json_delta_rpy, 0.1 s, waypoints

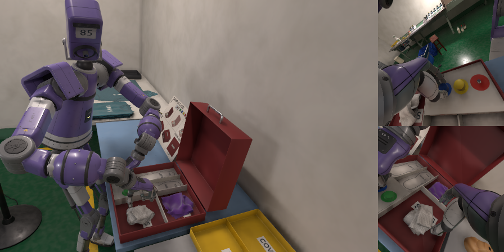R 461 -311 118, -1 0 -100, 68 74 -1, 70, tips 15 4 125, 23 89 126, 6 90 126, -10 40 66. L 322 -173 63, 0 0 -100, 59 80 0, 17, tips 15 -28 124, 24 -60 125, 6 -61 125, -10 -43 55. Base. Camera 728 -968 806, -15 89 -44, 97 21 10

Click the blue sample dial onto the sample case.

{"right": {"position": {"x": 0.0, "y": 0.4, "z": -0.2}, "rotation": {"roll": -0.4, "pitch": 0.3, "yaw": 0.5}, "thumb": {"thumb_x": 0.2, "thumb_y": -0.4, "thumb_z": -0.1}, "index": {"index_x": 0.0, "index_y": 0.2, "index_z": 0.0}, "ring": {"ring_x": 0.0, "ring_y": 0.0, "ring_z": 0.7}}, "left": {"position": {"x": 0.2, "y": 0.1, "z": -9.5}, "grip": 0.02, "thumb": {"thumb_x": 3.8, "thumb_y": -26.8, "thumb_z": -9.2}, "index": {"index_x": -3.0, "index_y": 16.0, "index_z": -6.0}, "middle": {"middle_x": -0.7, "middle_y": 11.5, "middle_z": -4.8}, "ring": {"ring_x": 0.0, "ring_y": 0.0, "ring_z": -0.1}}, "base": {"forward": 0.0, "left": -0.3, "turn_left": 0.0}}
